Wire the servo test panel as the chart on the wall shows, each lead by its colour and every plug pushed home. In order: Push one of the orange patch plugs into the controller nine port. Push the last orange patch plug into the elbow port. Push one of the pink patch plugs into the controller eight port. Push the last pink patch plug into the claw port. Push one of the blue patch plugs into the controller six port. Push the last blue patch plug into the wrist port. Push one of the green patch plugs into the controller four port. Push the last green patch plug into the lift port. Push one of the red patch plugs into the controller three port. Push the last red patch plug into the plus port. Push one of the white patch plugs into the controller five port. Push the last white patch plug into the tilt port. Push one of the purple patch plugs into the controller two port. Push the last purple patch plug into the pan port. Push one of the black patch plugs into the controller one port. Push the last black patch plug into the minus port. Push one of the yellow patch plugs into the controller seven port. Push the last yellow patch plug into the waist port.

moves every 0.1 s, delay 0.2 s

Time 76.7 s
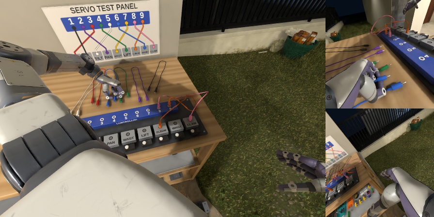C551 R587606281423553535549515586096t515488623i521606624m504606625r487607622l472604602e616585160 L435633374511589455402500478004t518467606i518440608m506457574r490460566l479461559e397550326 E540550

Lt499498498i500504498
Lt500492496i501509495m500500497r500500497l500499498
Lt501486493i503513492l501500497
Lm500500497r500500497l501500497
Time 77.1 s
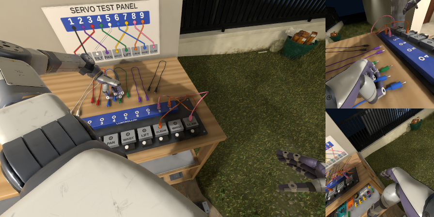C551 R587606281423553535549515586096t515488623i521606624m504606625r487607622l472604602e616585160 L435633374511589455402501478002t518466605i519443607m506457573r490460565l479461559e397550326 E540550

L499503499m500500497r500500497l501499497
L499499499m500500497r500500497l500500498
L499493499500500500500t501487493i502513493m500500497r500500497l500500498
L499483500502501499500m500500497r500500497l500500498
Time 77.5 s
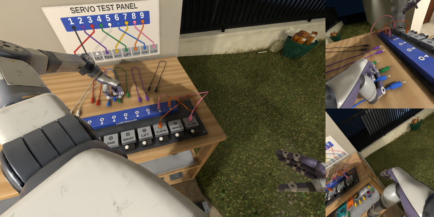C551 R587606281423553535549515586096t515488623i521606624m504606625r487607622l472604602e616585160 L435633374511589455402500478000t518465606i519444607m506457569r490460561l479460555e397549326 E540550

L501475499506504496500t501491496i501509496m500500497l500499498
L503471497512509492500t501494497i498506497m500500497r500499497l500499498
L505470495516514489500m500500497l500499498
L507469493519516488500m500499498
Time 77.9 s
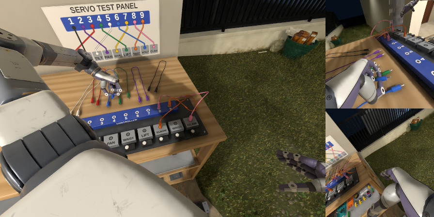C551 R587606281423553535549515586096t515488623i521606624m504606625r487607622l472604602e616585160 L436623373514593465401510488001t517466606i519444608m506456565r490459558l479460552e398538326 E540550

L509470490520516487500t501493496i501507496r499499499l500499499
L512471488521517487500t501493497i501507497m500499499
L513472488520517487500t501492496i502508496r500499499
L512476489517515488500t500494497i501507497r500498499
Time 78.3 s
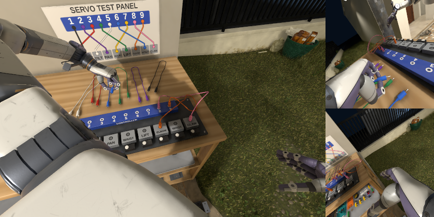C551 R587606281423553535549515586096t515488623i521606624m504606625r487607622l472604602e616585160 L440612371523596486404525513001t517466606i519444608m506456563r490458556l478459551e397526319 E540550

L509482491513511490500t501493497
L505490495507506494500t501494497
L502497498502502498500
hold
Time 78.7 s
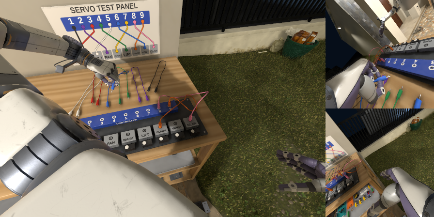C551 R587606281423553535549515586096t515488623i521606624m504606625r487607622l472604602e616585160 L444604368535594501412532534002t517466606i518444608m506455562r490457556l478458551e395522314 E540550

hold
hold
L505495495506504496500
L512491489512509492500
L517488484516513489500
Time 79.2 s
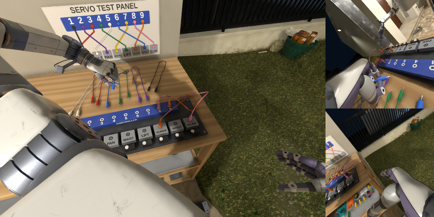C551 R587606281423553535549515586096t515488623i521606624m504606625r487607622l472604602e616585160 L444604368535594501412533535002t517466606i518444608m506455562r490457556l478458551e394521313 E540550

L520489481518515488500t500493497i501507496
L521491480519515487500t500491496i502509495
L522494479519515486500t500490495i502510494
L522496479519515486500t501489494i502511493
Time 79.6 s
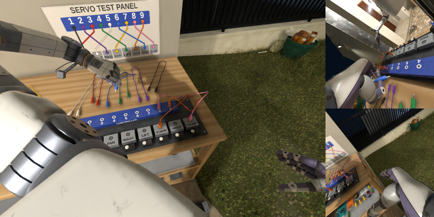C551 R587606281423553535549515586096t515488623i521606624m504606625r487607622l472604602e616585160 L453598361551585515427533559002t517466606i518444608m506455562r490457556l478458551e391521307 E540550

L523499479520516486500t502487493i503512492
L522504480520516487500t502486493i503513492
L521510481519515487500
L517516484518515487500
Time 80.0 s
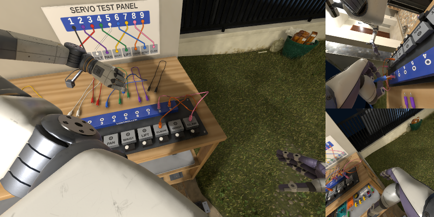C551 R587606281423553535549515586096t515488623i521606624m504606625r487607622l472604602e616585160 L464597352572565525451523584001t517466606i519444608m506455562r490457556l478458551e388524305 E540550

L513522488517514488500t501488494i502511493
L507526492513510491500t501492496i502508495
L504528496508506495500t501494497i500506497
L502526498504503498500
